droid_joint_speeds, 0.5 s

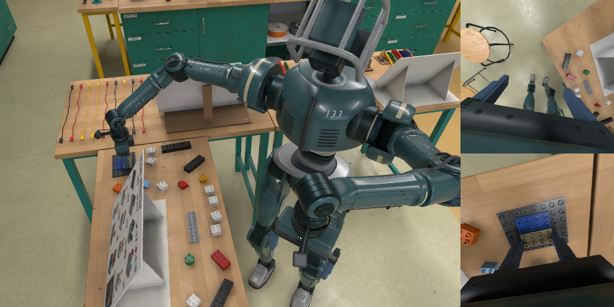R joints 47 87 -79 66 -78 61 19, 307 -664 30, -1 0 -100, -68 -73 1, 57. L joints 116 27 -101 73 -68 98 -135, 530 160 371, 0 0 -100, 0 -100 0, 110. Torso joints 491. Base. Camera 935 243 1044, -61 -39 -69, -55 84 1

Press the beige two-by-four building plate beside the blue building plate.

[-0.06, -0.08, -0.03, -0.11, 0.05, -0.07, -0.05, 0.57, 0.00, -0.02, 0.00, -0.02, 0.00, 0.00, 0.00, 0.00, -0.001, 0.000, 0.000, 0.000]
